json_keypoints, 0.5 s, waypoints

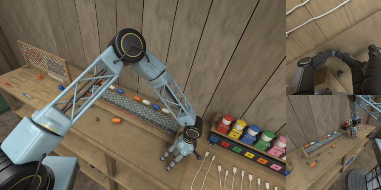R 348 -608 39, 1 -3 -100, -45 89 -3, 13, tips 0 -21 175, 30 111 168, 0 16 177, -30 112 167. Base. Camera -111 -324 878, 76 -4 -65, 1 -100 7
{"arm": {"points": [345.9, -604.5, 159.1, 355.2, -623.0, 39.7, 340.1, -593.5, 38.6], "thumb": [0.0, -20.7, 174.9], "index": [30.3, 110.9, 167.8], "middle": [0.0, 15.8, 176.6], "ring": [-30.3, 111.8, 167.3]}, "base": [0.0, 0.0, 0.000]}

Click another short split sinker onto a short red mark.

{"arm": {"points": [386.6, -557.8, 226.7, 394.5, -570.2, 107.1, 383.4, -552.9, 106.4], "thumb": [0.0, -13.9, 172.7], "index": [30.3, 98.3, 174.6], "middle": [0.0, 4.2, 172.7], "ring": [-30.3, 99.6, 174.5]}}
